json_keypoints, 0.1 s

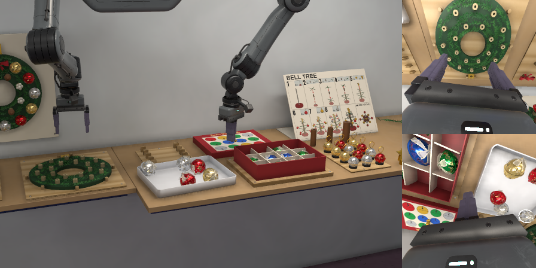R 55 -350 136, 0 0 -100, -65 76 0, 0. L 119 220 179, 0 0 -100, 0 100 0, 94. Base. Camera -1883 118 818, 93 -17 -32, -18 -98 0
{"right": {"points": [55.3, -350.0, 256.0, 61.9, -357.6, 136.0, 49.0, -342.3, 136.0]}, "left": {"points": [118.9, 219.7, 298.8, 118.9, 276.7, 178.9, 118.9, 162.7, 178.8]}, "base": [0.0, 0.0, 0.000]}

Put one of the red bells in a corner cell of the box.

{"right": {"points": [51.8, -330.1, 249.0, 71.7, -352.6, 129.0, 32.2, -307.4, 129.0]}, "base": [0.1, 0.0, 0.000]}
